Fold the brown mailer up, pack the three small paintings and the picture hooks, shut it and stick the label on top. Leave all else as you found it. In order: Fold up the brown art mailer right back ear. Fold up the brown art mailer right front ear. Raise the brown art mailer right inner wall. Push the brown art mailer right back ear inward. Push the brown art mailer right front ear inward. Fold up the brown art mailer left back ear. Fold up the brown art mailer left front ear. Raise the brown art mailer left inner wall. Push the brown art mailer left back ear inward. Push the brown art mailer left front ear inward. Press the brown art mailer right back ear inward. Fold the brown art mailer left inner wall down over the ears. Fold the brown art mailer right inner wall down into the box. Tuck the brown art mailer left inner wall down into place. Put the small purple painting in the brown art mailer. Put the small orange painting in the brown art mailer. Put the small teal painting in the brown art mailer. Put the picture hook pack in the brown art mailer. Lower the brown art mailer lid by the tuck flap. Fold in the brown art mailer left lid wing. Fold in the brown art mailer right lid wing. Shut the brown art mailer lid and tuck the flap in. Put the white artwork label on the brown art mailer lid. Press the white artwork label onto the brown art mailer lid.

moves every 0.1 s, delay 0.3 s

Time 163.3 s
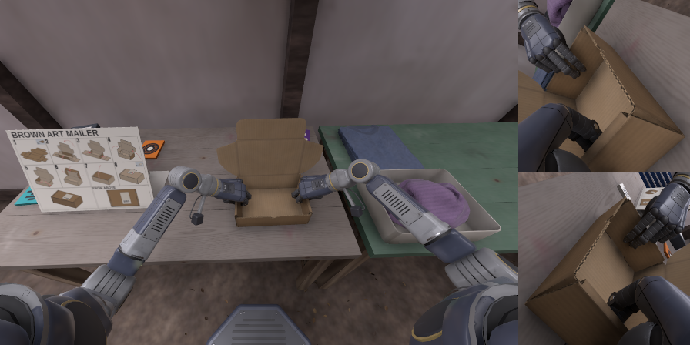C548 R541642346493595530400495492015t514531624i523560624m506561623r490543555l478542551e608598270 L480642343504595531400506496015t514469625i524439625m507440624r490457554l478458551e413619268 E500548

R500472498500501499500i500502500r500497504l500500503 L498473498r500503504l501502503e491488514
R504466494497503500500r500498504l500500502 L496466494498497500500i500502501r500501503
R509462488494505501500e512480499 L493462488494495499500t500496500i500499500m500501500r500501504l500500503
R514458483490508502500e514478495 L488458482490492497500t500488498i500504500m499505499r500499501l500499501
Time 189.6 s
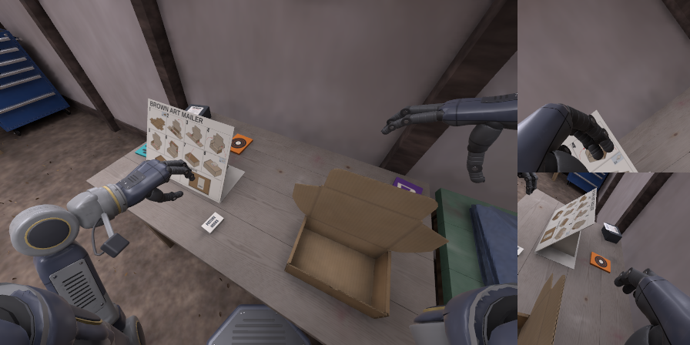C548 R580560317487599504434489574096t515467609i521627610m504628611r488628607l470623586e626555238 L451590322533582547454557432034t514478624i523429626m507429626r490460566l478461560e426630245 E500548

R539539526498525499500
R539538525499524499500
R538538526499524500500
R538539526499524500500e501504511
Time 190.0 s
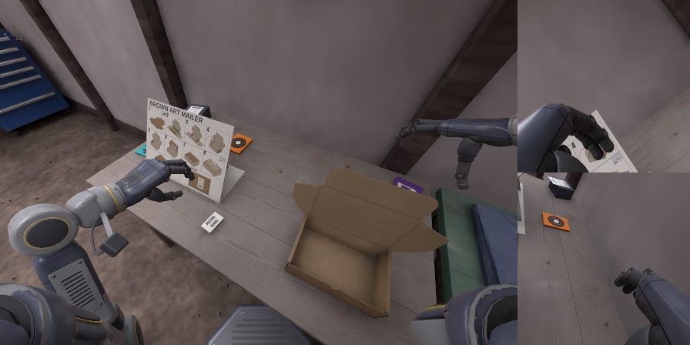C548 R598576329488599505466491594096t515467609i521627610m504628611r488628607l470623586e626560234 L451590322533582547454557432034t514478624i523429626m507429626r490460566l478461560e425630245 E500548

R538539527498524499500 Le499500501
R538538527498525499500
R537538526499525500500
R537539526499524500500
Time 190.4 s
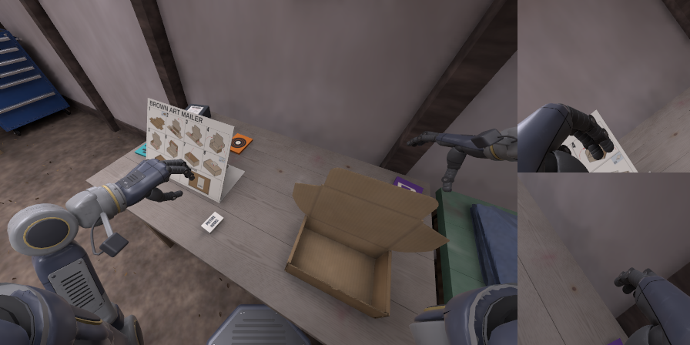C548 R616592341490599506502494600096t515467609i521627610m504628611r488628607l470623586e626562236 L451590322533582547454557432034t514478624i523429626m507429626r490460566l478461560e424629245 E500548

R537538527498524500500
R534539525498522499500
R529540521499519499500
R519540515500514499500e493514525
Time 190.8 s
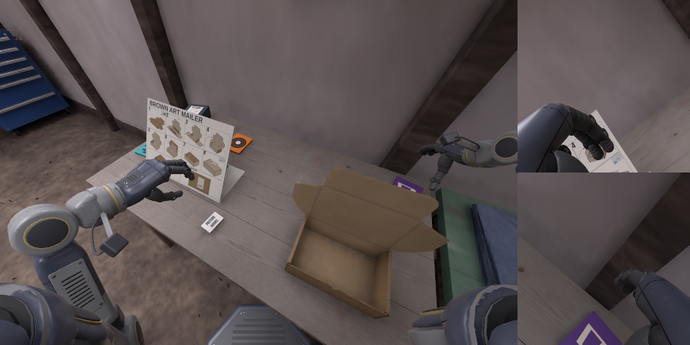C548 R633610352491599506538498592096t515467609i521627610m504628611r488628607l470623586e626565246 L451590322533582547454557432034t514478624i523429626m507429626r490460566l478461560e425630245 E500548

R509538508500508499500e494513517
R502529503
R499519501
R498509500
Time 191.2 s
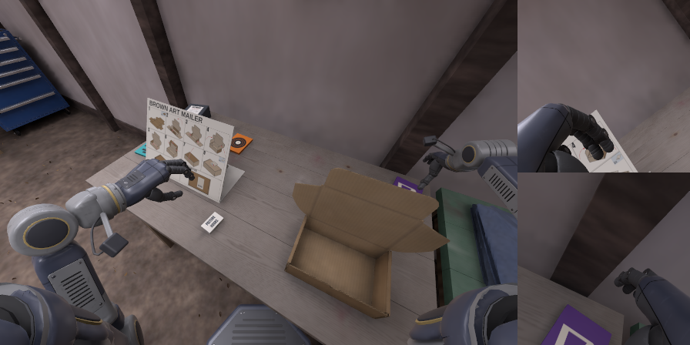C548 R647627361493600506563500578096t515467609i521627610m504628611r488628607l470623586e623570259 L451590322533582547454557432034t514478624i523429626m507429626r490460566l478461560e425630245 E500548

R498503499500500500500
hold
hold
hold
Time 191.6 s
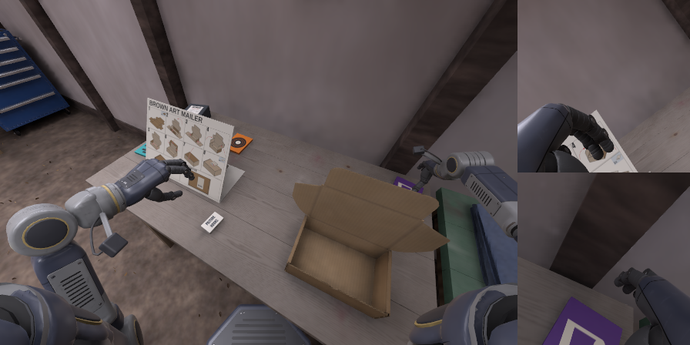C548 R648636362494600506564500576096t515467609i521627610m504628611r488628607l470623586e622575262 L451590322533582547454557432034t514478624i523429626m507429626r490460566l478461560e425630245 E500548

hold
R499498499
hold
hold
R499498499
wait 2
R499505499
R499511499
R499519499
R499524499500501500500
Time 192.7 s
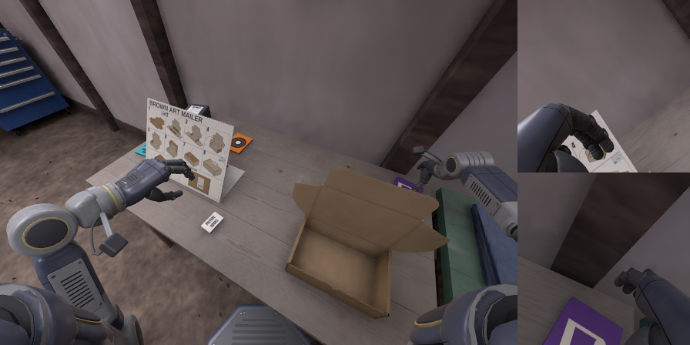C548 R648636362493600506565500576096t515467609i521627610m504628611r488628607l470623586e622575262 L451590322533582547454557432034t514478624i523429626m507429626r490460566l478461560e425630245 E500548

R499523499
R500519499
R499513499e497504503
R499509499
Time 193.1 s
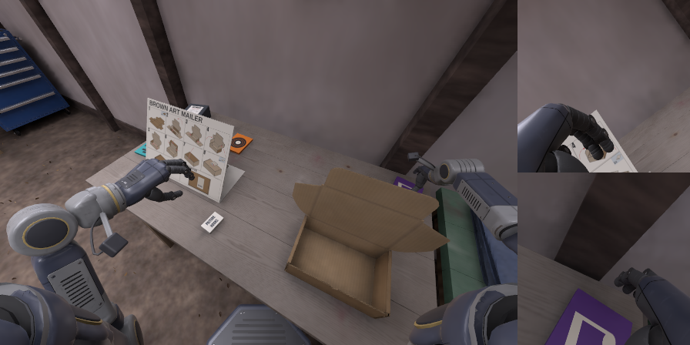C548 R648642362493600505565500576096t515467609i521627610m504628611r488628607l470623586e621579263 L451590322533582547454557432034t514478624i523429626m507429626r490460566l478461560e425630245 E500548

R499503499
hold
hold
Rt500502503i500494505m500495504r500496504l501496504
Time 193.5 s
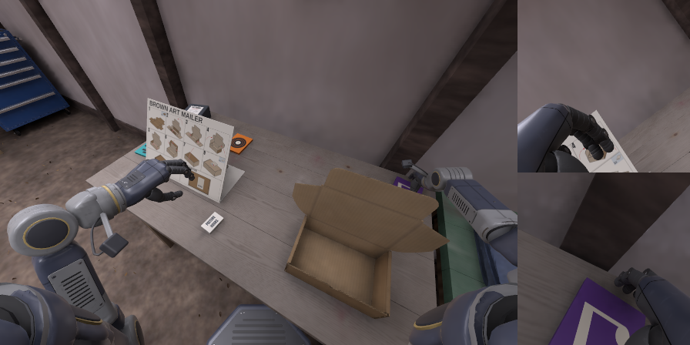C548 R648651362493600506565500576096t515467609i521627610m504628611r488628607l470623586e619582264 L451590322533582547454557432034t514478624i523429626m507429626r490460566l478461560e425630245 E500548

Rt500509508i500487510m500487510r500488509l502489511
Rt500512508i500486509m500487509r500487509
Rt500510506i500489507m500488508r500487508l501490508
Rt500504503i500498501r500495503l500495504
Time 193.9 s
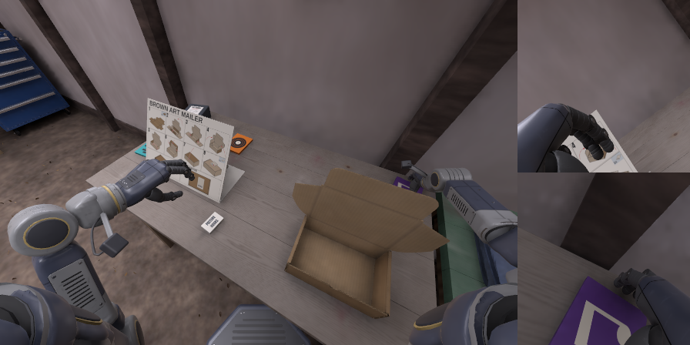C548 R648651362493600506565500576096t515467610i521626611m504627612r488627608l470622587e619582264 L451590322533582547454557432034t514478624i523429626m507429626r490460566l478461560e426630245 E500548

Rt500497497i500498501m500499500r500501500l500496503
Rt500501499i500496501m500498499r500499500
Rt499503500r500499500
Rt500504502i500494503m500496501r500498501l500498502
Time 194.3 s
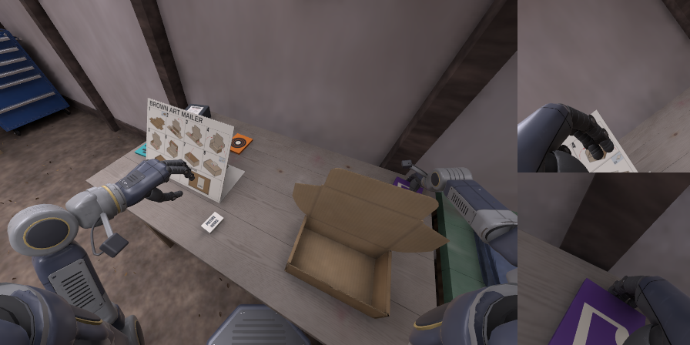C548 R648651362494600506565500576096t515473616i521616619m504616622r488615617l472610599e619582264 L451590322533582547454557432034t514478624i523429626m507429626r490460566l478461560e426630245 E500548

Rt500505502i500494503m500495502l500497502
Rt499503501i500492503
Ri500492503r500497501
hold
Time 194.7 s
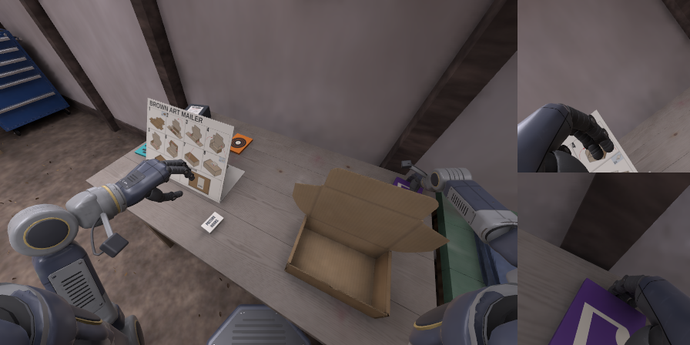C548 R648651362494600506565500576096t516474615i521615619m504615620r488615617l472607601e619582264 L451590322533582547454557432034t514478624i523429626m507429626r490460566l478461560e426630245 E500548

hold
R498500495
R496500490
R493500482
R491500476
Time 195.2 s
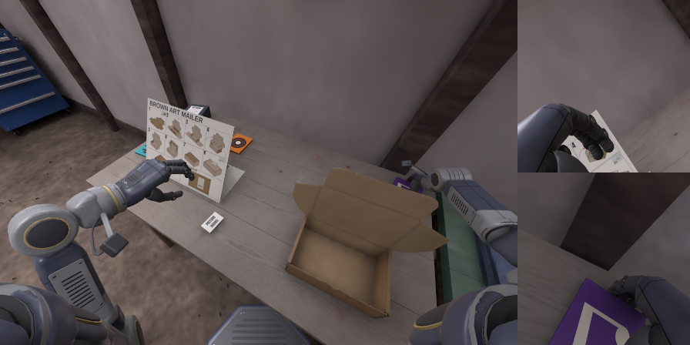C548 R648651362494600506565500576096t516475615i521615619m504615621r488615617l472604602e619582264 L451590322533582547454557432034t514478624i523429626m507429626r490460566l478461560e426630245 E500548

R490500472t497501501m500494502e505501472
R489500471e504500471
R489500471e502501471
R488501472e500503472
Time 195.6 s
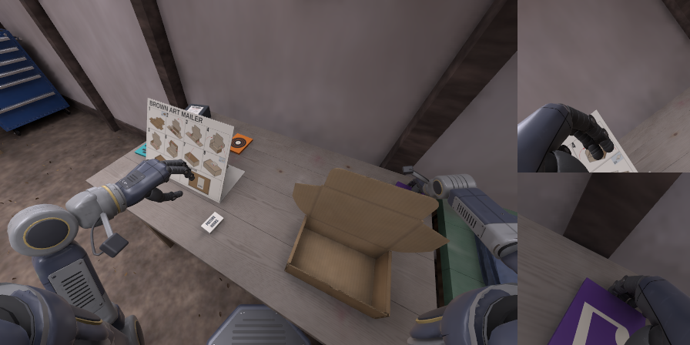C548 R645651354494600506565500576096t516475615i521615619m504615621r488615617l472604602e621583256 L451590322533582547454557432034t514478624i523429626m507429626r490460566l478461560e426630245 E500548

R489501472500499500500e499504473
R490501474e499502475
R492501480
R495500486
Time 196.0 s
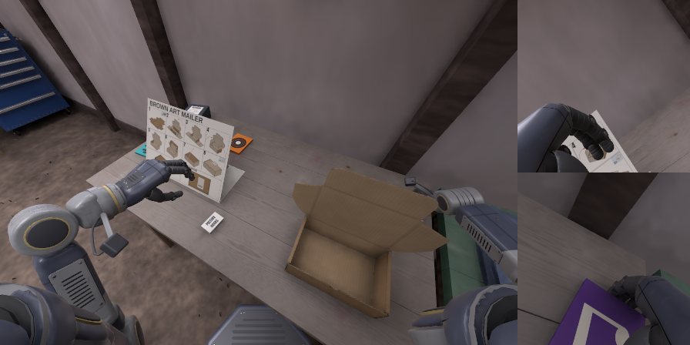C548 R640651343494600506565499576096t515474615i521614619m504615621r488615617l472604602e622583244 L451590322533582547454557432034t514478624i523429626m507429626r490460566l478461560e426630245 E500548

R497501493
hold
hold
Rt499501500i500496502m500498501r500499500
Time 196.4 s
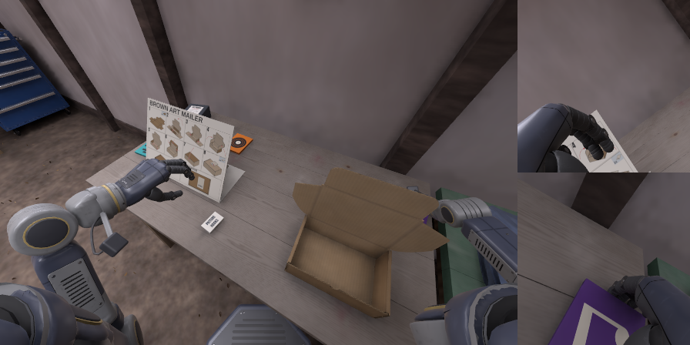C548 R638651335494600506565500576096t516474615i521614619m504614621r488614617l472604602e622584235 L451590322533582547454557432034t514478624i523429626m507429626r490460566l478461560e425630245 E500548

Rt501500500i500500501m501500500r501500500
Rt500498499i500501499m500502499r500502499l500501499
Rt500497498i500502498m500503498r500503498l500503498
R499500499t500497498i500503497m500504497r500504497
Rt500494495i500508494m500508493r500507495l500512492
Rt499495495i500510492m500510492r500510492l499515487
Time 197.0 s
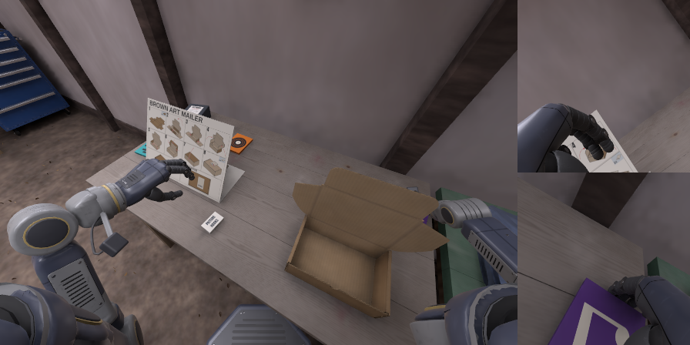C548 R638651335494600506565500576096t516472615i521616619m504616621r488616617l472604603e621584235 L451590322533582547454557432034t514478624i523429626m507429626r490460566l478461560e425630245 E500548

Rt499498497m500508493
Rt499500499
Rl499504496
hold
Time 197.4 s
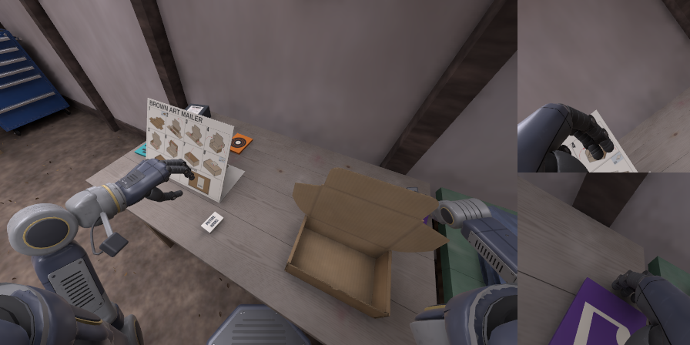C548 R637651335494600506565500576096t516466609i521624612m504625613r488625610l472614595e621584234 L451590322533582547454557432034t514478624i523429626m507429626r490460566l478461560e425630245 E500548

Rl499504496
R500498499
R500497499l499504496
R499492499l499503497
R499484499
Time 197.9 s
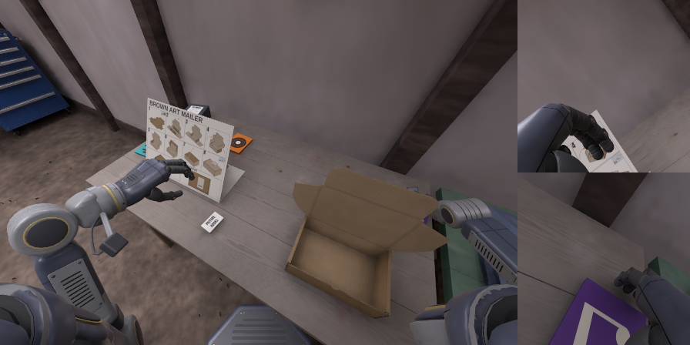C548 R637651335494600506565500576096t515467609i521627610m504628611r488627607l471619591e621584234 L451590322533582547454557432034t514478624i523429626m507429626r490460566l478461560e425630245 E500548

R500476499
R499471499
R499473499e505483499
R499480500
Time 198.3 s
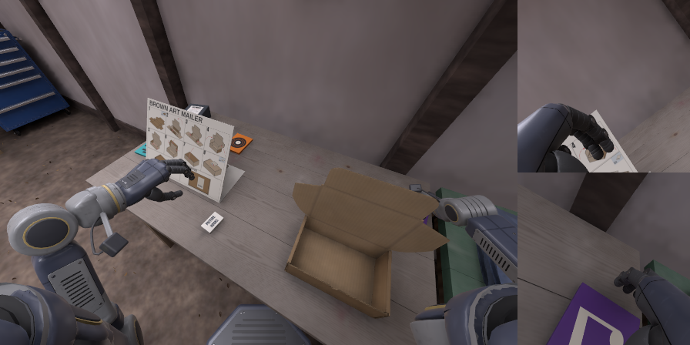C548 R638646335494600506565500576096t515467609i521627610m504628611r488627607l470622587e622582234 L451590322533582547454557432034t514478624i523429626m507429626r490460566l478461560e425630245 E500548

R499488500
hold
hold
hold
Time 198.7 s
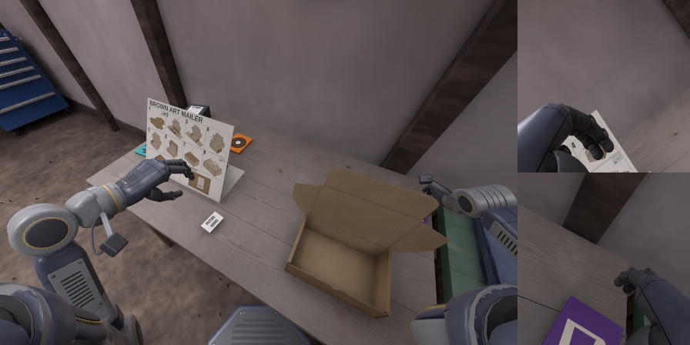C548 R638637335494600506565500576096t515467609i521627610m504628611r488627607l470623587e624576233 L451590322533582547454557432034t514478624i523429626m507429626r490460566l478461560e425630245 E500548

hold
hold
hold
R500500499
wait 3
R499496499500494500500t500507506i500491507m500491507r500492507l502492508
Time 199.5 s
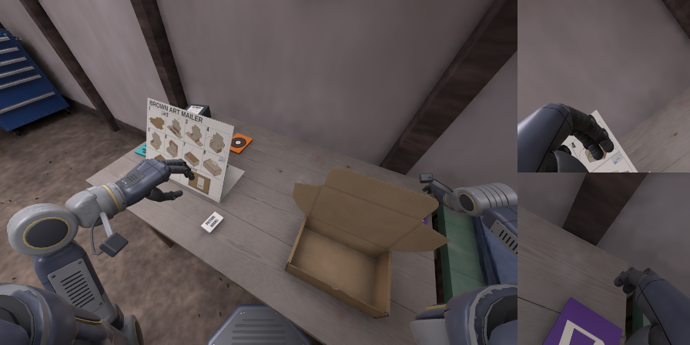C548 R638636335494600506565500576096t515467609i521627610m504628611r488627607l470623587e624576233 L451590322533582547454557432034t514478624i523429626m507429626r490460566l478461560e425630245 E500548

R499493499501486500500t500511508i500488509m500488509r500488509l502489511
R499490499501477499500t500511508i500488509m500488509r500488509
R499487499502470499500t500508505i500495504m500495504r500494504
R499485499502467499500i500496502m500496502r500497502
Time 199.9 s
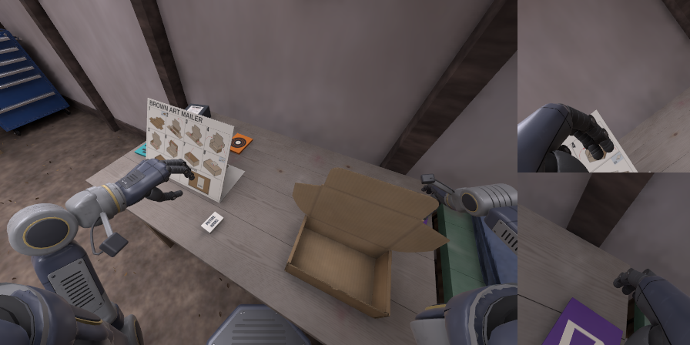C548 R638636335493600505559500580096t515470612i521623613m504624614r488624611l471618591e624575233 L451590322533582547454557432034t514478624i523429626m507429626r490460566l478461560e425630245 E500548

R498485499502465499500i500499500m500499500
R497486500502463499500t500498498i500495502m500496501
R497485500502460499500t500493496i500500501m500499501
R497483499502458499500t500501500e503498530
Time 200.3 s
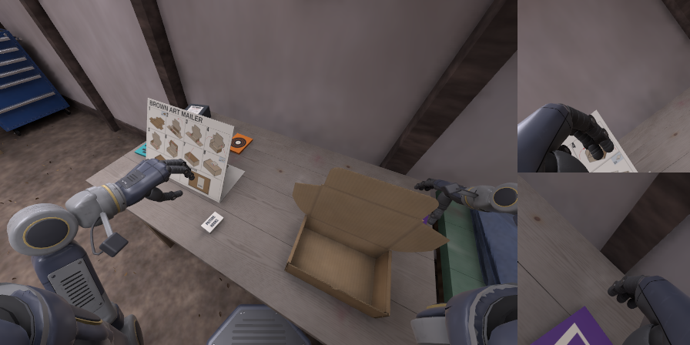C548 R637630335492600504519497598096t515480619i521614620m504615621r488615617l472611597e624574231 L451590322533582547454557432034t514478624i523429626m507429626r490460566l478461560e425630245 E500548

R497483499502458499500t500510504i500497501m500499500e503491535
R498487499502461499500t500501501i500500499m499500500e502490540
R498496499502467499500t500502501i500498500m500499500e499494537
R498509499501476499500t500506502i500496502m500497501e497498530
